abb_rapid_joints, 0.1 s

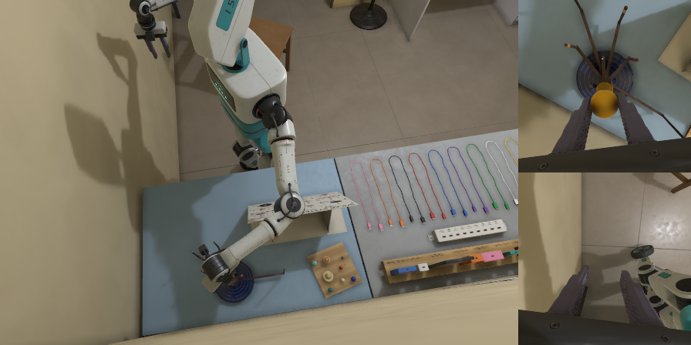R joints 85 110 -65 127 -76 105 -41, 240 -460 301, 0 0 -100, -87 49 0, 52. L joints 67 65 -53 64 -106 100 101, 482 562 204, 0 0 -100, -96 -27 0, 42. Torso joints 398. Base. Camera 393 752 1395, -18 -37 -91, -85 53 -5
T_ROB_R: MoveAbsJ [85.1,110.2,-65.3,127.5,-76.1,104.7,-41.2], vmax, fine, tool0;
T_ROB_R: g_MoveTo 51.6;
T_ROB_L: MoveAbsJ [67.0,65.2,-53.1,64.4,-105.6,99.6,100.5], vmax, fine, tool0;
T_ROB_L: g_MoveTo 41.8;
Set_torso [397.9];
Set_base [0.0,0.0,0.0];

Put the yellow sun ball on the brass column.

T_ROB_R: MoveAbsJ [85.0,110.1,-65.3,127.4,-76.1,104.7,-41.1], vmax, fine, tool0;
T_ROB_L: MoveAbsJ [67.0,65.1,-53.5,64.2,-105.4,99.2,93.9], vmax, fine, tool0;
T_ROB_L: g_MoveTo 37.8;
